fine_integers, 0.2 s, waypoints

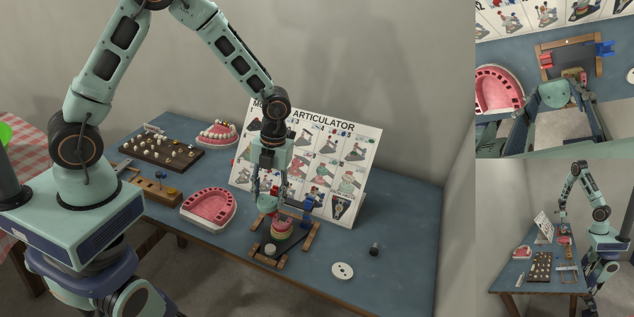R 307 -352 958, -1 0 -100, 7 -100 0, 57. Base. Camera -387 -623 1586, 73 39 -56, 47 -88 1
30693,-35203,95808,31386,1105,-191,5710,0,0,0

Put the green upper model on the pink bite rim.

30381,-39997,95131,31292,171,-4,5324,10,-29,-1
